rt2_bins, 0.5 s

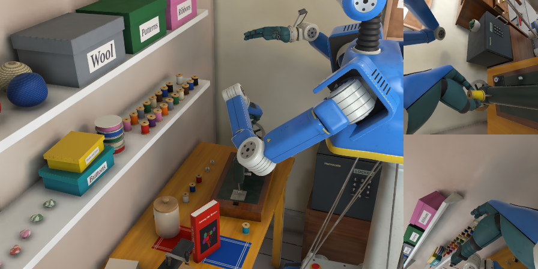R 420 -245 1279, 32 94 7, 94 -31 -12, 96, tips 15 -12 123, 21 106 124, 4 106 125. L 445 -175 934, 29 -34 -90, 74 67 -1, 10, tips 15 -29 124, 15 -62 126, 7 -45 63. Camera 141 1364 1761, 27 -83 -49, -96 -29 -3

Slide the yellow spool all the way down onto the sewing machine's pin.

0 128 128 128 128 128 128 0 128 128 128 128 128 128 128 128 128 128 128 101 128 128 128 255 128 128 128 128 128 128 128 128 128
